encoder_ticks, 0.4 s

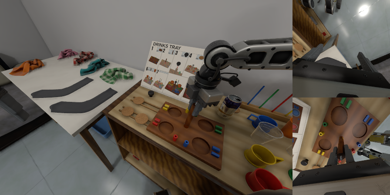R joints 125 64 -123 126 -79 81 147, 348 -256 139, 0 0 -100, -100 2 0, 21. L joints 135 70 -113 118 -68 100 -133, 345 300 244, 0 0 -100, 0 100 0, 110. Torso joints 342. Base. Head -13 41. Camera 122 -18 443, 73 -16 -66, -22 -98 0
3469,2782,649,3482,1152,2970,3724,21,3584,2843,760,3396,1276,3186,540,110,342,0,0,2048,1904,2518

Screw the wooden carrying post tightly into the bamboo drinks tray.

3467,2782,649,3482,1150,2969,3740,31,3583,2843,760,3396,1276,3186,540,110,342,0,0,2048,1904,2517
